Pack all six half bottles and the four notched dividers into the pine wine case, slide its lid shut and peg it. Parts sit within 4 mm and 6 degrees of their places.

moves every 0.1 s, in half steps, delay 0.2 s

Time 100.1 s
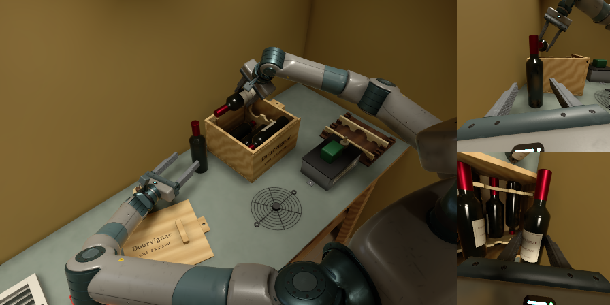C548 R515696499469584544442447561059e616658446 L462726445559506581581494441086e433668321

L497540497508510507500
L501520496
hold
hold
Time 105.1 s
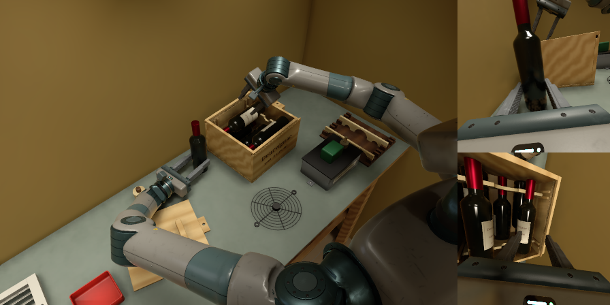C548 R519702496469585544441447561064e621662446 L474734459563505577577500437058e444676342

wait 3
R510492497499504502500 L504490500
R517484496497508503461 L503482497
R534472494491514507500 L501468496499498502500
R550462492488520510500 L500454496500492504500
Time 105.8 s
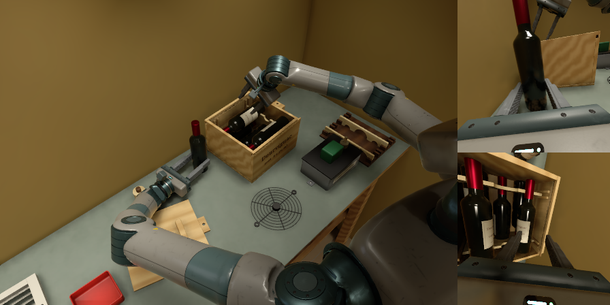C548 R519701496470585544443447562059e621662446 L475734459563506577577500437058e444676342

R567454492483526517500 L495450496502486511500
R578452493481530521500 L496452494500480517500
R584456500479530526500 L491460495498476521500
R587462508480528529500 L491462495497474525500
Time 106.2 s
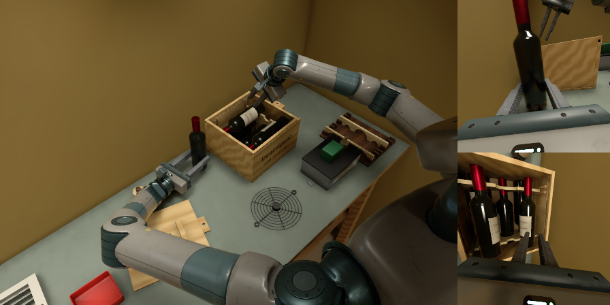C548 R529694495468586540456449574025e630661448 L474728459557510581582504442058e438670335

R589470513481528531500 L492468493496474526500
R589476515483526534500 L496466494496476526500
R589482515484524537500 L498466495495478524500
R590488516486524537500 L499464497493480523500
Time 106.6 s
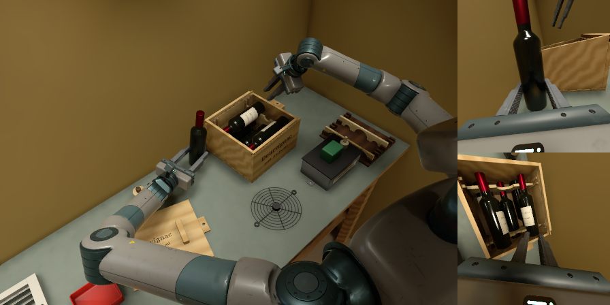C548 R541689497461584537476451584025e646664448 L472723459543519588588514454058e433668324

R592494516486524537500 L501464498491482522500
R592502516486524537500e602550462 L501460498490484522500
R593508514488524536500e603548456 L504454501488486521500
R594516511488524536500 L505448504485488522500
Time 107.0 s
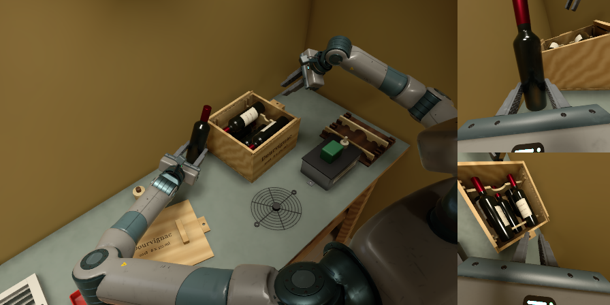C548 R556688500448577537499457590025e666670443 L471719459529530591590525463058e434676316

R598522508488526536500 L509444510481490523500
R602530503487528534500 L515442512475490525500
R605538493486530531500 L520436514471494525500
R606546485485532528500 L527436515467498524500
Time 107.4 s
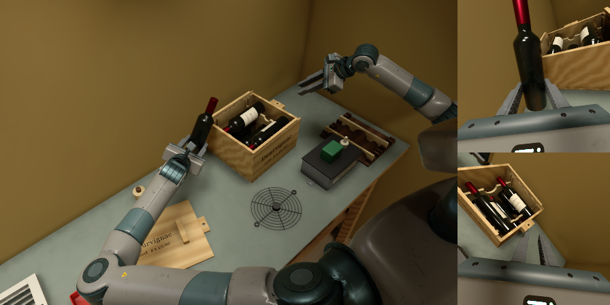C548 R575692502437567540524467591025e685678433 L472710460516546588588534467058e434674320

R606554476484534524500 L530436518462500520500
R605560467483536521500 L536440518459504516500
R602566458483538515500 L540444518458506514500
R599570448480538512500 L543448517459508512500
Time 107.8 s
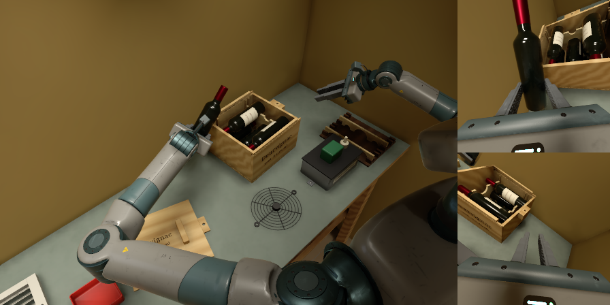C548 R591699500436561546543479588025e703681420 L476702463508563577584538460058e436661336

R595572438478536507500 L546454515457508511500
R589574429478536502500 L547458516458508509500
R579570430479532498500 L552464516458510509500
R566562433482530497500 L557470513458510508500
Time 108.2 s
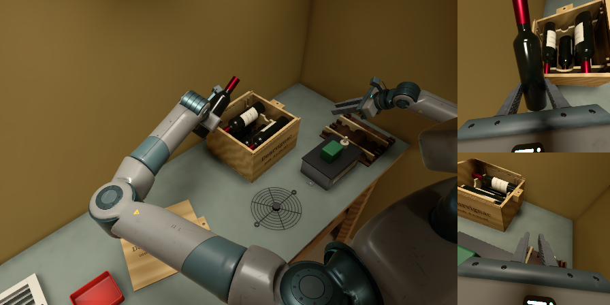C548 R607712491443563552563492578025e718678407 L483694467505582557579532447058e445647354

R548546448484522496500 L560476512457510507500
R532530461488516498500 L563484509457508507500
R517516479 L570496508457508507500
L575506505458506508500
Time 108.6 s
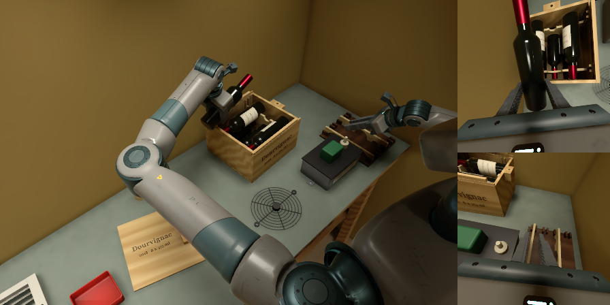C548 R619723481453570554575500566025e724675400 L494690470503596529573517434058e461637372

R502500494 L577514502460506508500
L572518498465504508500
L557516496474504505500
L539512494485502505500
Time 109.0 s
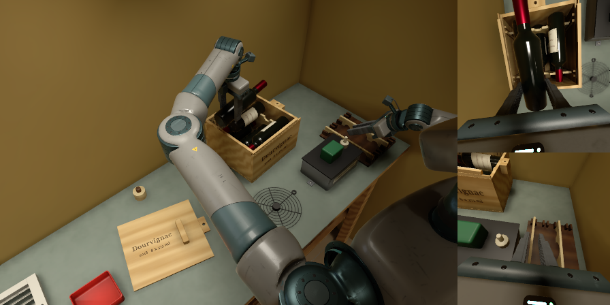C548 R620724480454571554576500565025e724675400 L506693471499600506571505429058e483634387

L519506495
hold
L500496496
hold
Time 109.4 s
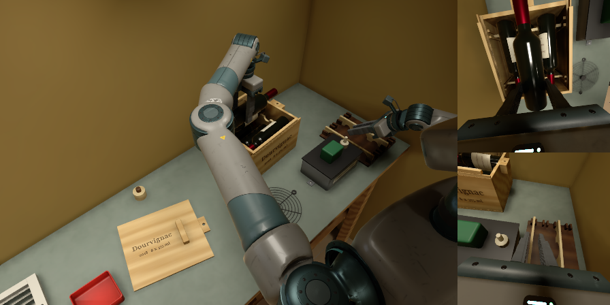C548 R620724480454571554576500565025e724675400 L512696471496600496570500428058e492634391

hold
L501494496501500498500
hold
R498496495
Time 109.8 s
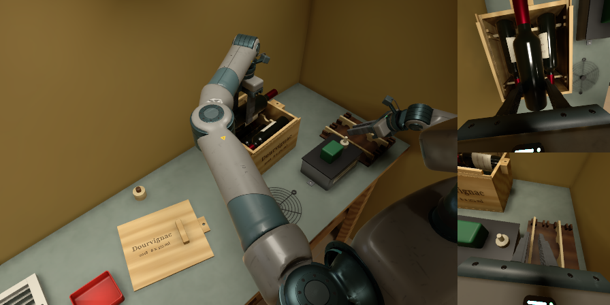C548 R620724480454571554576500565025e724675400 L512696471496600496570500428058e492634391

hold
hold
hold
hold
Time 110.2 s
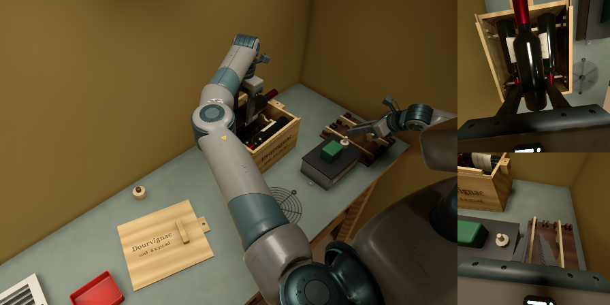C548 R620724480454571554576500565025e724675400 L512696471496600496570500428058e492634391

L501494496
L500500496
L500512496
L498528495
L498548495
L498564495
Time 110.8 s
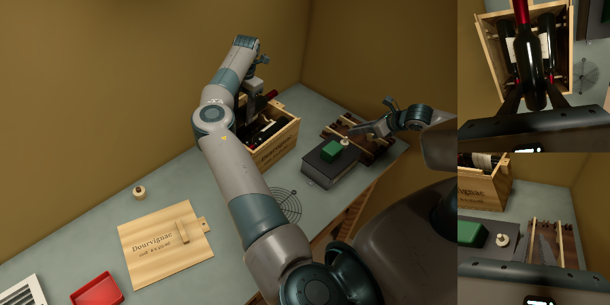C548 R620724480454571554576500565025e724675400 L512698471496600496570500428058e492636391

L498574495
L498578495
L500570496
L500560496
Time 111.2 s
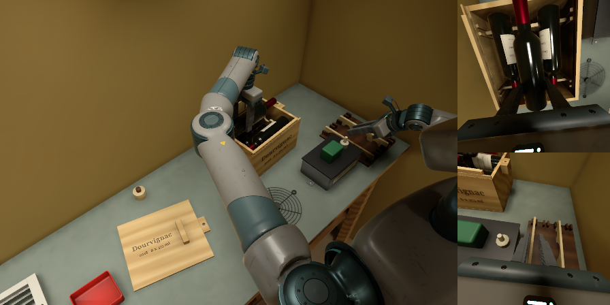C548 R620724480454571554576500565025e724675400 L512712471496600496570500428058e491643391

L499542497
L500530496
L501516498
L501508496
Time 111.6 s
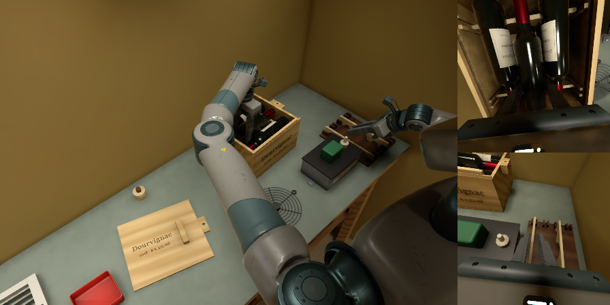C548 R620724480454571554576500565025e724675400 L512721471496600496570500428058e492649391

hold
hold
hold
hold
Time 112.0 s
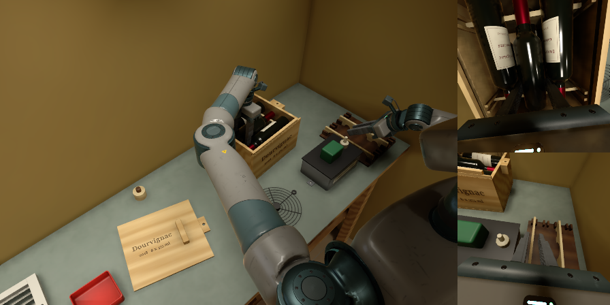C548 R620724480454571554576500565025e724675400 L512723471496600496570500428058e492650391

hold
L498494495
hold
L498494493
hold
L500492496
hold
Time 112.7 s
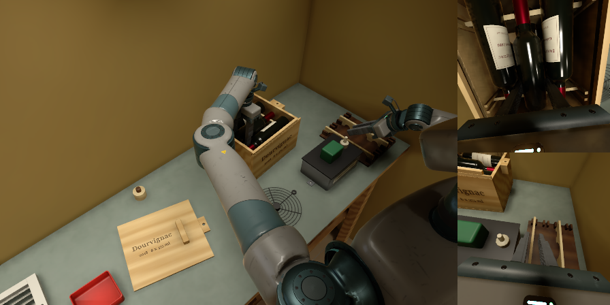C548 R620724480454571554576500565025e724675400 L512724470496600496570500428058e491650390

hold
R499504497 L500496496500500500510
R496514499 L500496494500500500505
R492530503 L500498494
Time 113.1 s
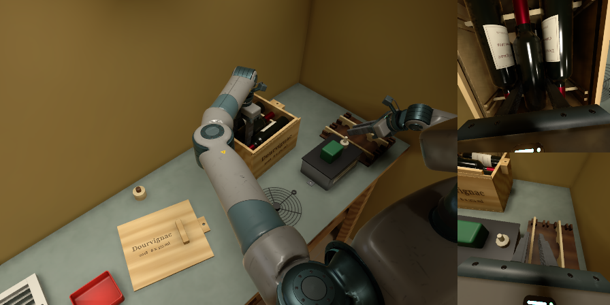C548 R620724480454571554576500565025e724675400 L512723470496600496570500428069e492650390

R488546508
R487558512 L498498495
R487560512 L500490496
R490554509 L500476496
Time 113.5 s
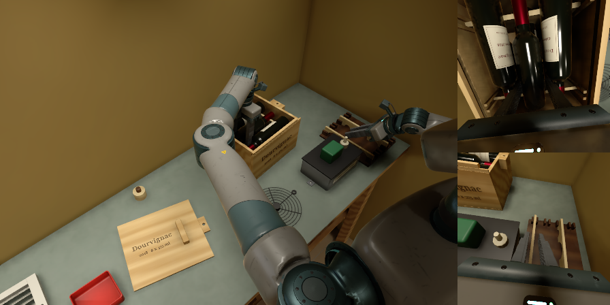C548 R618732482454571554576500565025e721681400 L512723470496600496570500428063e492650390

R492542505e481530504 L500462496
R493528502 L500446496
R496516500500500500476 L499432497
R498508499 L499424497
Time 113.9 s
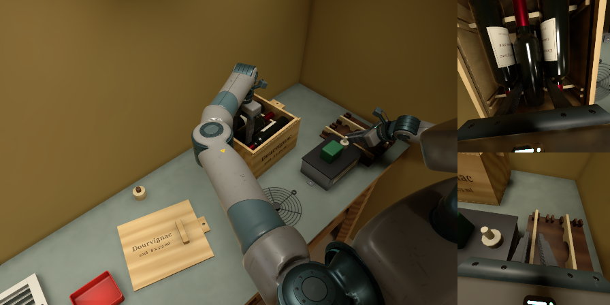C548 R617739483454571554576500565025e719687399 L512718470496600496570500428063e491647390

L500426496
L500438496
L500456496
L499474497
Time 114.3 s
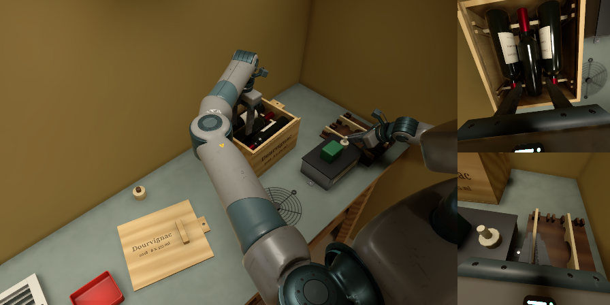C548 R616740483454571554576500565008e718687400 L512706470496600496570500428063e491640390

hold
L499496497
hold
hold
